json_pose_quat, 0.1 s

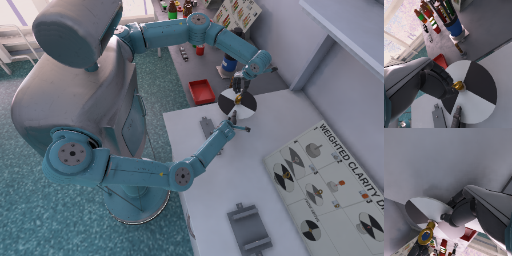R 556 200 51, 30 95 1, 0 1 -100, 0, tips 16 36 123, 21 49 124, 4 50 124. L 570 269 136, 12 -21 -97, 49 -84 24, 14, tips 15 -32 125, 21 -61 126, 4 -61 125. Base. Camera 346 -426 825, 1 56 -83, 100 7 5
{"right": {"position": [0.556, 0.200, 0.051], "rotation": [0.702, -0.696, 0.107, -0.106], "gripper": 0.000, "thumb": [0.016, 0.036, 0.123], "index": [0.021, 0.049, 0.124], "middle": [0.004, 0.050, 0.124]}, "left": {"position": [0.570, 0.269, 0.136], "rotation": [0.119, 0.958, 0.257, 0.031], "gripper": 0.014, "thumb": [0.015, -0.032, 0.125], "index": [0.021, -0.061, 0.126], "middle": [0.004, -0.061, 0.125]}, "base": [0.000, 0.000, 0.000]}

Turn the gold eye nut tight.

{"right": {"thumb": [0.021, 0.067, 0.108], "index": [0.018, 0.024, 0.109], "middle": [0.005, 0.043, 0.120]}, "left": {"position": [0.570, 0.269, 0.135], "rotation": [0.116, 0.962, 0.244, 0.033]}}
